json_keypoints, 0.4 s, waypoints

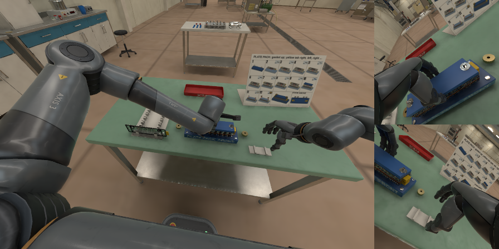R 480 -299 97, 2 7 -100, 100 1 2, 68, tips 16 4 124, 27 89 125, 6 89 124, -16 89 121. L 549 -58 80, 1 -7 -100, -100 3 -1, 51, tips 16 -12 124, 27 -80 125, 6 -80 125, -16 -80 121. Base. Camera 128 11 542, 65 9 -75, 14 -99 0
{"right": {"points": [478.2, -307.4, 216.7, 436.2, -299.2, 96.2, 524.4, -298.0, 97.9], "thumb": [16.2, 3.9, 123.6], "index": [27.4, 88.6, 125.0], "middle": [5.6, 88.7, 124.4], "ring": [-16.4, 89.2, 121.3]}, "left": {"points": [548.5, -49.5, 199.3, 513.5, -57.2, 79.4, 584.7, -59.2, 79.9], "thumb": [16.5, -12.3, 123.8], "index": [26.6, -80.0, 124.7], "middle": [5.6, -80.1, 124.7], "ring": [-15.5, -80.1, 121.3]}, "base": [0.0, 0.0, 0.000]}

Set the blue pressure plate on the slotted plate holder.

{"right": {"points": [478.0, -307.3, 216.9, 436.0, -299.0, 96.4, 524.3, -297.8, 98.1], "thumb": [16.4, 4.0, 123.7], "index": [27.2, 88.8, 125.0], "middle": [5.6, 89.0, 124.4], "ring": [-16.2, 89.4, 121.3]}, "left": {"points": [548.8, -49.6, 233.2, 521.8, -57.0, 113.1, 578.1, -58.7, 113.8], "thumb": [21.7, -61.7, 106.6], "index": [24.6, -51.1, 117.6], "middle": [5.6, -63.3, 120.5], "ring": [-15.5, -72.6, 120.4]}}
